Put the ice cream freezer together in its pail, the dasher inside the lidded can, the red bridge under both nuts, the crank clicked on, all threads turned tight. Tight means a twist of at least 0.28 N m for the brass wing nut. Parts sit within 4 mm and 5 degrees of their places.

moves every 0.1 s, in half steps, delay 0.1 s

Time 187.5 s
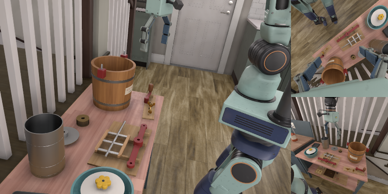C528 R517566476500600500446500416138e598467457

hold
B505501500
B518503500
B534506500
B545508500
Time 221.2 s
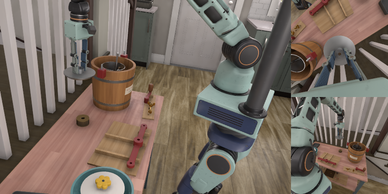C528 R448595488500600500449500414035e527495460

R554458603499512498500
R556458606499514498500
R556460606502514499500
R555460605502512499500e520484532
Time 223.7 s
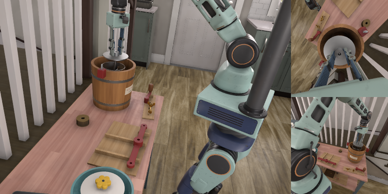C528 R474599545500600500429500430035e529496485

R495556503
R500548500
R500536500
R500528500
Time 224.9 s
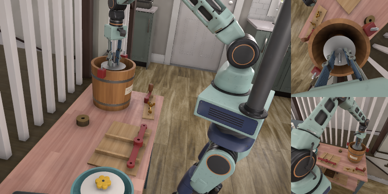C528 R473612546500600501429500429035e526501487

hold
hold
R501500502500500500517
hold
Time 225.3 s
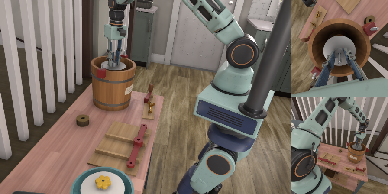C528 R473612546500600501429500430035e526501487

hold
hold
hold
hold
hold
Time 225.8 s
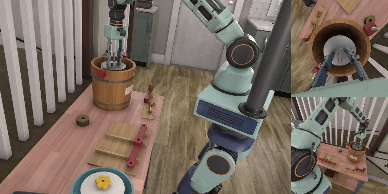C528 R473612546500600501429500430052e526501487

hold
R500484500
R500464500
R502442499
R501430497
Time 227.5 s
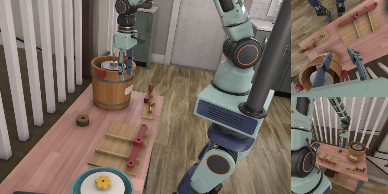C528 R493609495507600501465503406062e545480463

R540552394497474495500e503500460
R540552394497474495500
R540552398498478496500
R542556397498478496500
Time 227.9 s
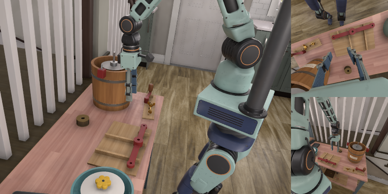C528 R502621472510599501483503401062e545480454

R537564405495478496500
R533574414495476496500
R526580436495476496500
R518580454495480496500
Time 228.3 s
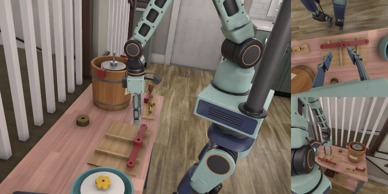C528 R510636454513599502501501400062e538487447

R506562478
R501540493
R500518500498500501500
hold
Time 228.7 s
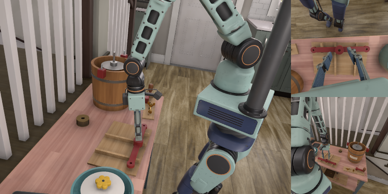C528 R510646451514599501505500400062e531494446

hold
hold
hold
R503510501
R505522502500498500500
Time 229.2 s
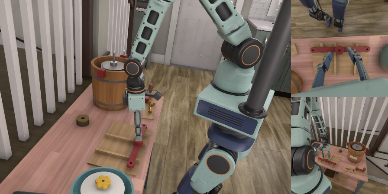C528 R510646451514599500505500400062e530494447

R504532500
R501536502
R500530500
R500518500
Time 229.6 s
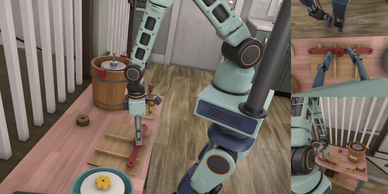C528 R511653452514599501506500400062e525499447

R500506500
hold
hold
R500500500500500500465
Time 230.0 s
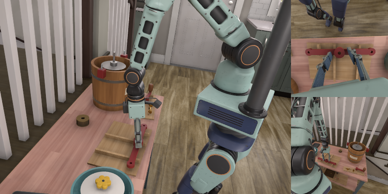C528 R511654452514599501506500400062e525500447

hold
hold
hold
hold
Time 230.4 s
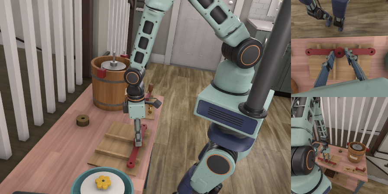C528 R511654452514599501506500400038e525500447

hold
hold
hold
hold
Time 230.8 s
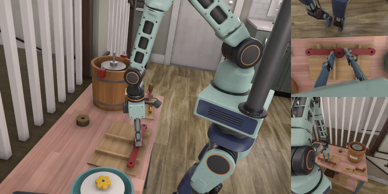C528 R511654452514599501506500400038e525500447

hold
R500484500
R500464500
R500430500
R499400503500502500500
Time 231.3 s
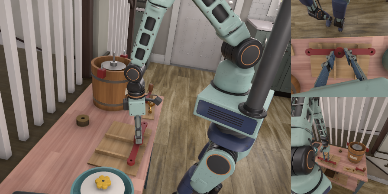C528 R511647452514599501506500400038e530494447

R496382509e587426496
R493382520500504500500e585434506
R485388535502504499500
R480398552502504499500
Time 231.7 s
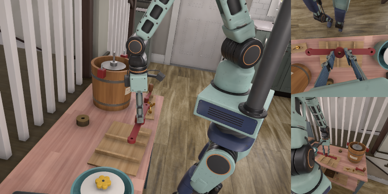C528 R510622456514599501504500400038e548479449

R470410571500504500500
R466424584500504500500
R460440594500506500500
R457450601
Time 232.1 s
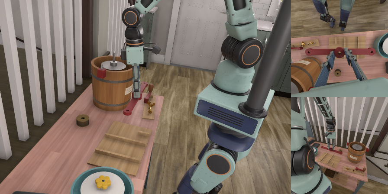C528 R502605473514599500500500400038e554475457

R458458603500504500500
R457456605
R457456605501504502500
R457458605503504501500
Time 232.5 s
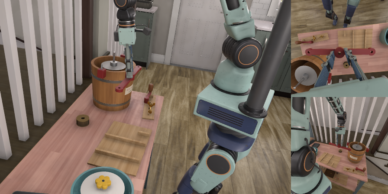C528 R493596496514599499498499400038e549477465

R456458604503504501500
R454456604501504502500
R458458603501504502500e459534538
R458460603501504502500e457540542
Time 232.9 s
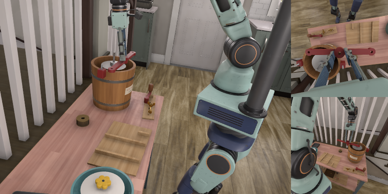C528 R484588518514599498494499400038e540484473

R457462605
R457470605503504501500
R463492591503504501500
R468514572501504502500
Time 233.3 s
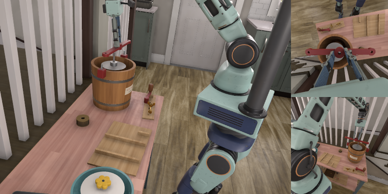C528 R475583540515599498492499400038e531495486

R481524540
R492524515
R499512498
hold
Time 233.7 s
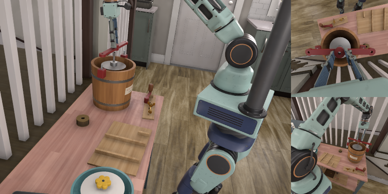C528 R472588546514599498491499400038e528500490

hold
R500496500
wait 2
R498506501
R499514503
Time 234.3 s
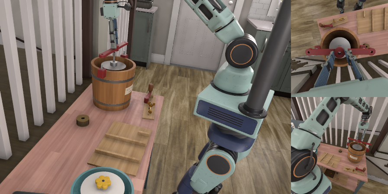C528 R472588546514599498491499400038e528500490

R498522501
R500524500
R502526499
R502528499
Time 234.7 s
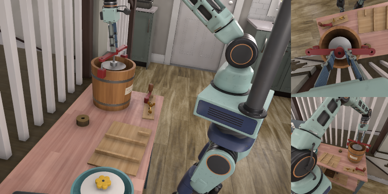C528 R472594546514599498491499400038e526502491

R501528497
R499528498
R500526500
R501524502
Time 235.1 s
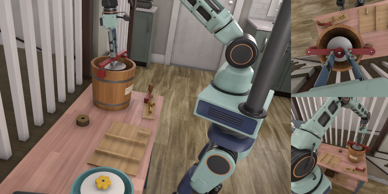C528 R472601546514599498491499400038e525504491

R500512500
hold
R500500500
hold
R500502500500500500518
hold
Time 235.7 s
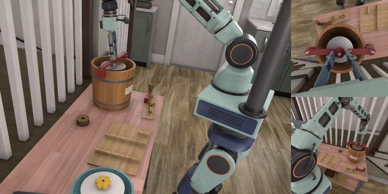C528 R472602546514599498491499400038e525505492

hold
hold
hold
hold
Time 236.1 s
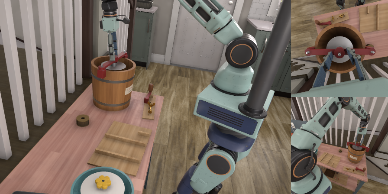C528 R472603546514599498491499400056e525505492

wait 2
R500482500
R502462499
R505442497
R513438495
